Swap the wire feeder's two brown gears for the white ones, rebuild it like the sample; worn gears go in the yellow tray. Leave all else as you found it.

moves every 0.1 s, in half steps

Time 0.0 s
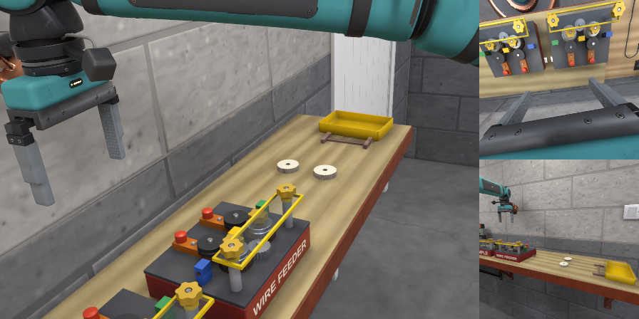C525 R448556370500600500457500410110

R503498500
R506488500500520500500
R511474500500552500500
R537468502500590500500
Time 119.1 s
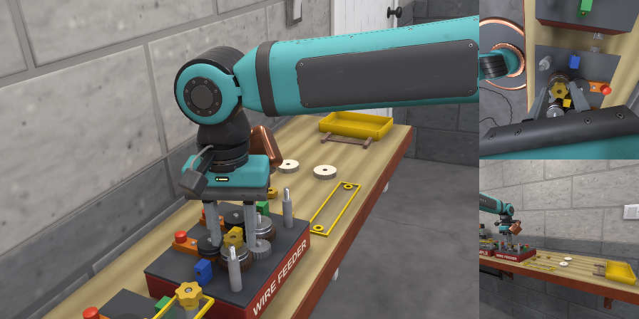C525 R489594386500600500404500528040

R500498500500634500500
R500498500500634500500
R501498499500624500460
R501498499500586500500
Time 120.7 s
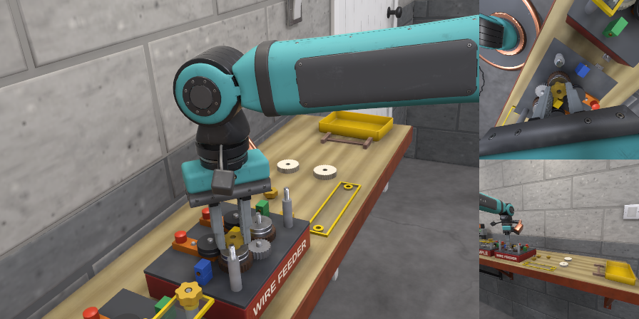C525 R489594386500600500407500464026

R501496499500366500500
R501496499501366499500
R501494499501366499500
R501494499501366499500
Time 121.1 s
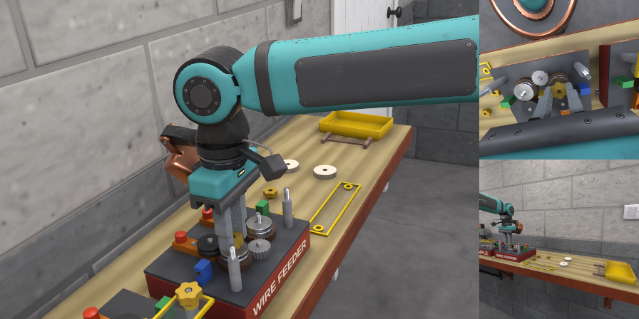C525 R489594386500600500461500408026

R503494500501368499500
R503494500501368499500
R503494500501366501500
R501494499501366501500
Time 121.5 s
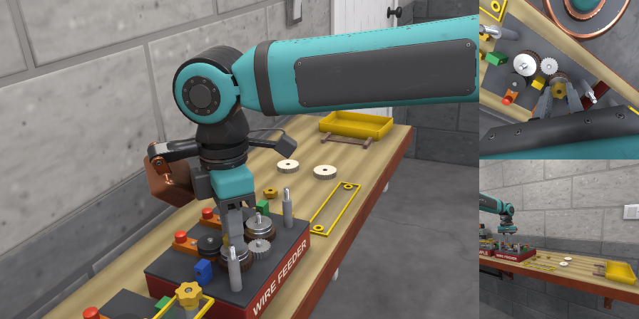C525 R489594386500600500539500408026

R501492499501366501500
R501492499501366501500
R501492499501366501500
R503492500501366501500
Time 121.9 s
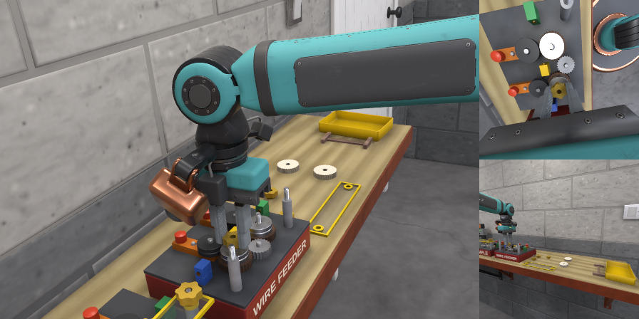C525 R489594386500600500589500455026

R503492500501378501500
R503492500501416501500
hold
R501492499501488501500
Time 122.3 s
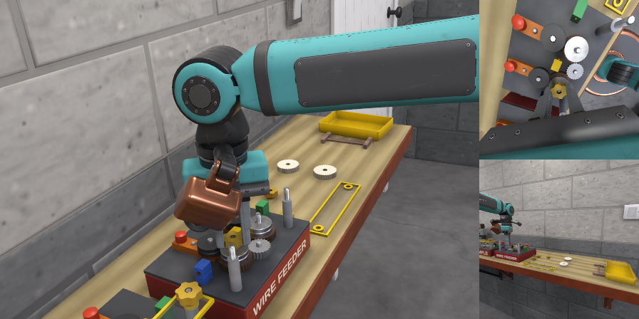C525 R489594386500600500599500511026

hold
hold
R501492499500468500500
R503492500500434500500
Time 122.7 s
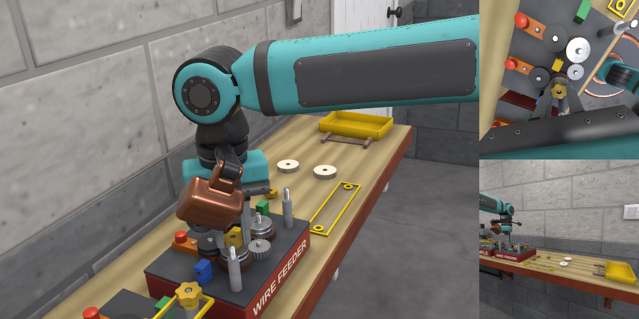C525 R489594386500600500598500520026

R503492500500406500500
R503492500500400500500
R501492499500400500500
R501492499500406500500
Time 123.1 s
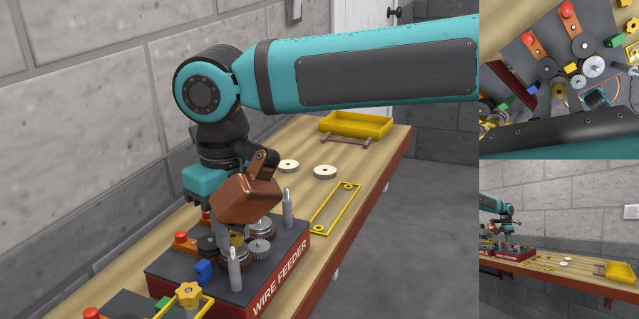C525 R489594386500600500570500571026

R501494499500434500500
R500498500500466500500
hold
hold
R503500500
